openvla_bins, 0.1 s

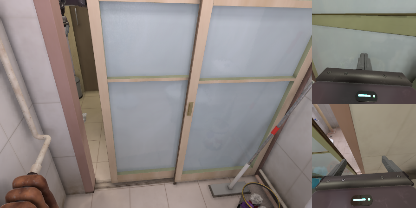R -609 -428 1222, 9 93 -35, -99 4 -14, 109. L 554 -458 1094, 52 50 -69, -85 26 -45, 0. Camera 1556, 4 -83 -56

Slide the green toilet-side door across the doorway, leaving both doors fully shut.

128 128 128 128 128 128 253 128 128 128 128 128 128 12
